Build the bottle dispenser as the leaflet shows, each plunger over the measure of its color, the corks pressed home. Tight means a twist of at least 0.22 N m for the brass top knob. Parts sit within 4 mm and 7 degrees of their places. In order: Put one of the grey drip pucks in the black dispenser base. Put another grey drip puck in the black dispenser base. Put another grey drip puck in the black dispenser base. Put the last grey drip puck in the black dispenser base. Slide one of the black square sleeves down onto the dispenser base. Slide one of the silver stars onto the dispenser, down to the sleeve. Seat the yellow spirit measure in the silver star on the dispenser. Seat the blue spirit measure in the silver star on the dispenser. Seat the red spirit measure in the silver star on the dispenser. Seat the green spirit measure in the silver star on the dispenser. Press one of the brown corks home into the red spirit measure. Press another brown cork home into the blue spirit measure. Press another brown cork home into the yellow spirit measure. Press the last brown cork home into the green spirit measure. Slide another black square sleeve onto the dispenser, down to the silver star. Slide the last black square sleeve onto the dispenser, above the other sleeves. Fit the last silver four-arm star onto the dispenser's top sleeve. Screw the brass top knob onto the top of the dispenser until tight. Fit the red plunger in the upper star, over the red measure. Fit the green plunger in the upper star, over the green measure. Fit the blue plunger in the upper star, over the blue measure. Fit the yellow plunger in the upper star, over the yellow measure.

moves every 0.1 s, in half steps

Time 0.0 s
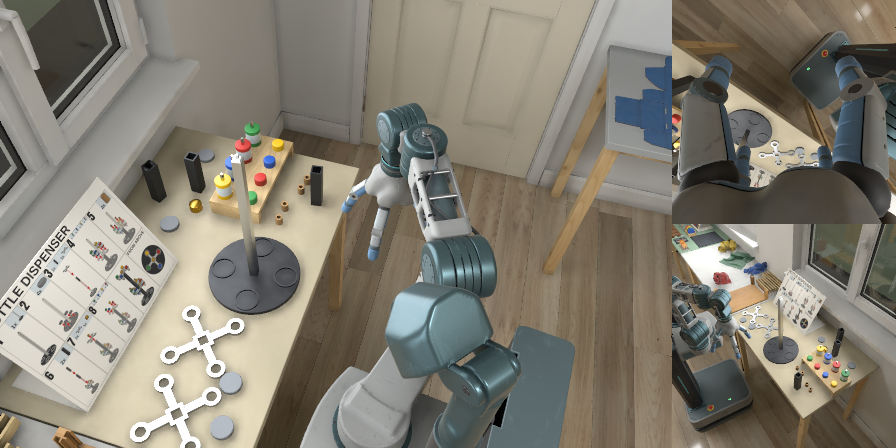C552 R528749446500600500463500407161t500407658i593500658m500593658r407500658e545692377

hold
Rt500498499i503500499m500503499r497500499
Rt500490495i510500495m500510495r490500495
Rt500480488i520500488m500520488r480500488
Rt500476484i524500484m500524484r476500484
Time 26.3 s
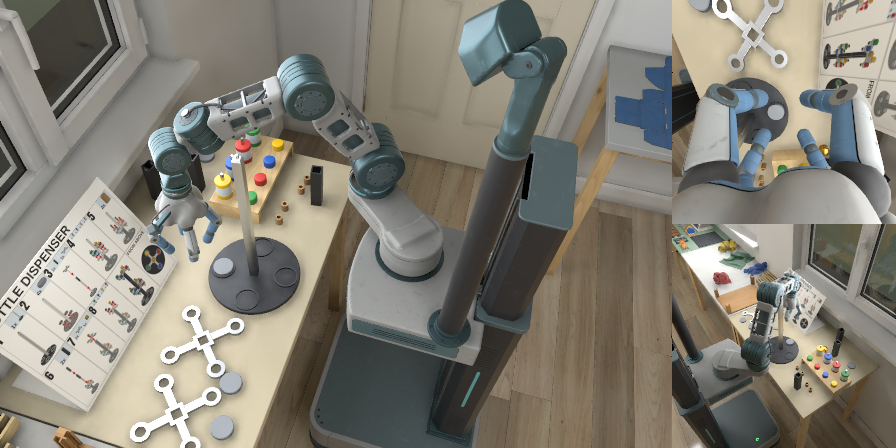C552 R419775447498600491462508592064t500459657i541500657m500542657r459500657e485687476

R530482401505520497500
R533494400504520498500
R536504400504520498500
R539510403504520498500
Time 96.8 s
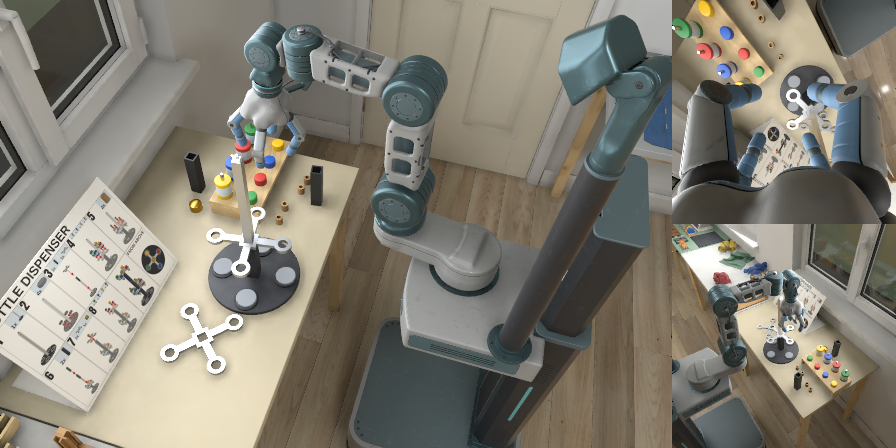C552 R460737491491600504481502402082t500450658i552500658m500551658r449500658e534675460

R440448547499532504500t500512500i488500500m500488500r512500500
R441444552501532506500t500504499i494500499m500494499r506500499
R448442553501528506500t500513497i480500495m500481495r520500495e442516548
R456446550499524504500t500504499i494500499m500495499r505500499e452520559
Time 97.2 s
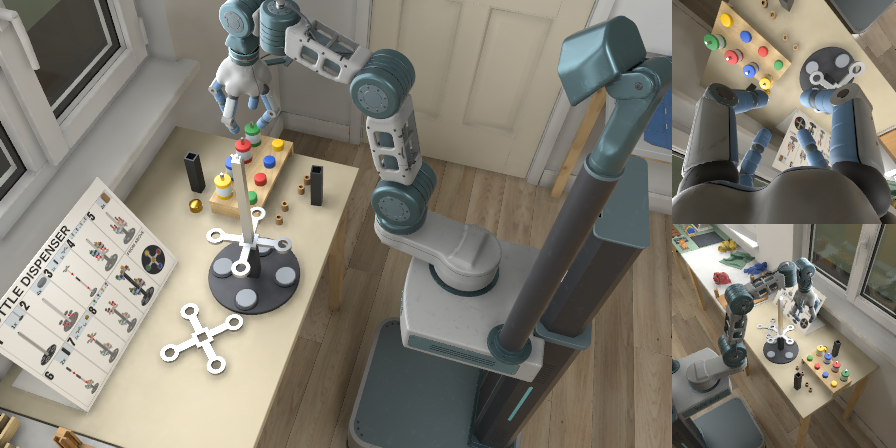C552 R448725502489599505460500408056t500462656i537500656m500537656r463500656e520677467

R471458544499518504500t500513497i482500495m500482495r518500495
R480470530500512503500t500496501i505500502m500505502r495500502
R490482512
Rt500493502
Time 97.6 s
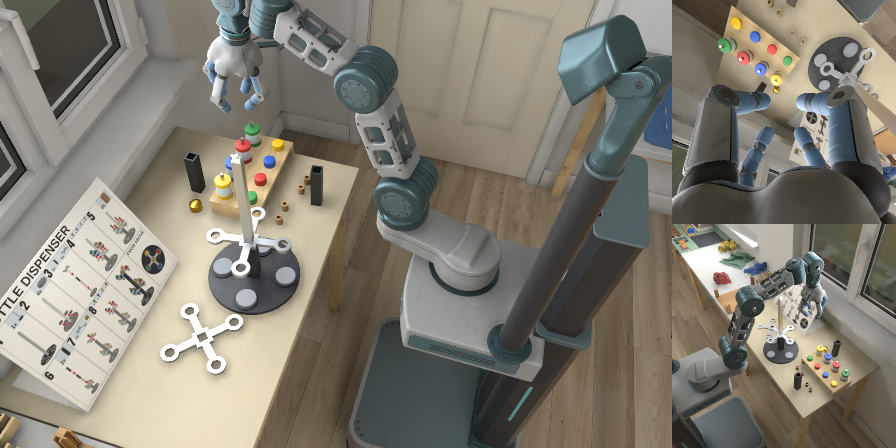C552 R445720508489599506453500412056t500462657i537500657m500537656r464500657e513681474

hold
hold
hold
hold
hold
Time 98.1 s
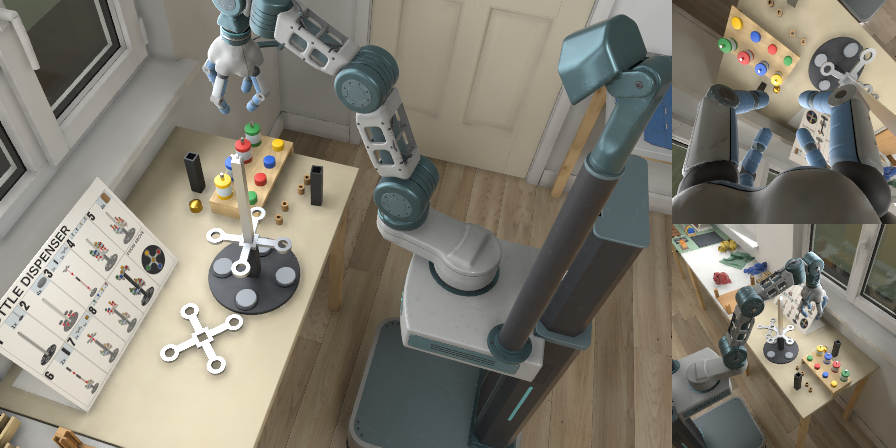C552 R445720508489599506453500412060t500460657i539500657m500539657r461500657e513681474

hold
Re494502492
Re491502485
hold
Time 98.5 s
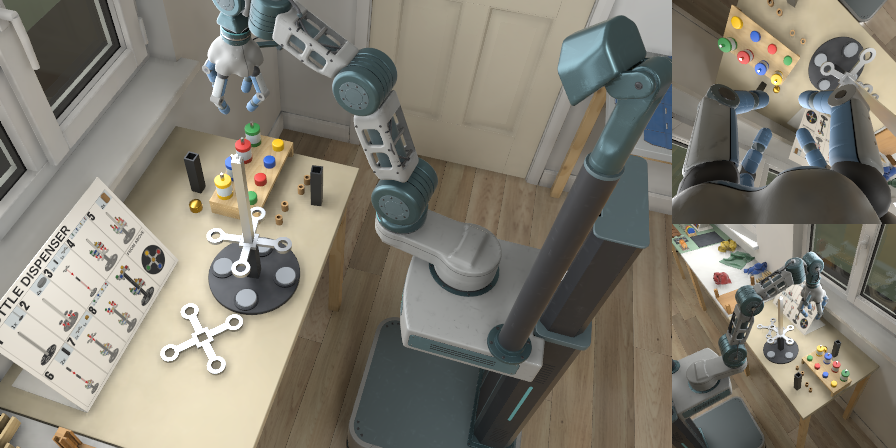C552 R445720507488599506453500411060t500460657i539500657m500539657r461500657e512681473

hold
hold
hold
R498500499
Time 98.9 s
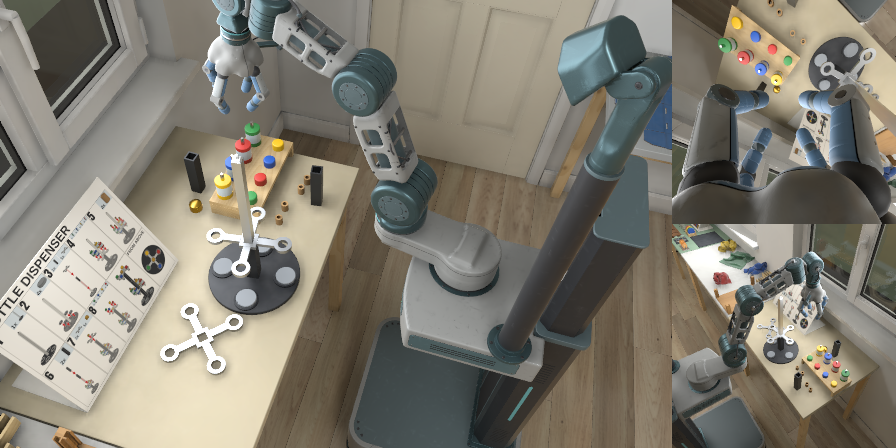C552 R445720508488599506453500412060t500460657i539500657m500539657r461500657e512681472

hold
R499504502
R492520504499504502500
R486538507499510502500
